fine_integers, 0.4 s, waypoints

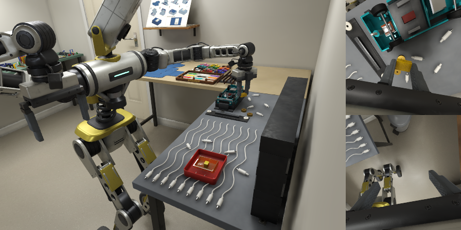R 297 -338 258, 0 0 -100, 0 -100 0, 110. L 424 473 94, 0 1 -100, 51 86 1, 32. Base. Camera 825 -531 510, -59 68 -45, 78 63 -7
29652,-33755,25829,-31414,16,9,11000,42448,47252,9358,8260,30283,93,3226,0,0,0

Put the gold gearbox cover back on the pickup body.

29617,-33763,25837,-31418,15,-2,11000,34932,50611,9878,-627,31412,50,2702,-10,-8,-1
